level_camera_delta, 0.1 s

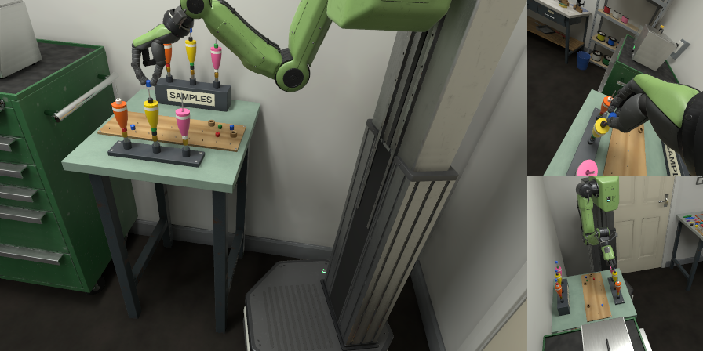R -262 335 835, -8 98 -16, -97 -4 22, 8, tips 15 35 124, 24 58 125, 6 58 125, -10 41 61. Base. Camera 548, 4 59 81, 100 -7 0

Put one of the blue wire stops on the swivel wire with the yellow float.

R498505495502497500492t501504499i500498499m500498499r500500500 B500500500
